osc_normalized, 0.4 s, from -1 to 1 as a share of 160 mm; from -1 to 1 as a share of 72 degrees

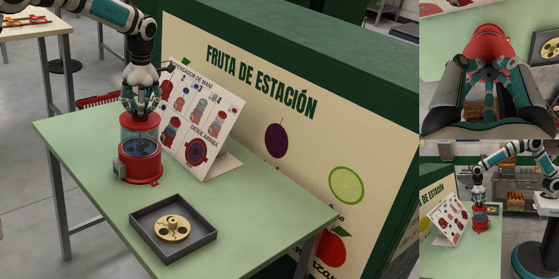R 617 198 239, -1 0 -100, -85 -53 1, 34, tips 0 -25 146, 23 -7 147, 13 20 148, -15 21 148, -24 -7 148. Camera 130 -802 843, 51 67 -54, 83 -56 9

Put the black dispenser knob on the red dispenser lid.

[-0.001, 0.002, 0.006, 0.002, 0.003, 0.309, 0.43, 0.000, -0.052, 0.001, 0.049, -0.014, -0.005, 0.036, 0.040, -0.004, -0.027, 0.043, -0.005, -0.050, -0.016, -0.004]
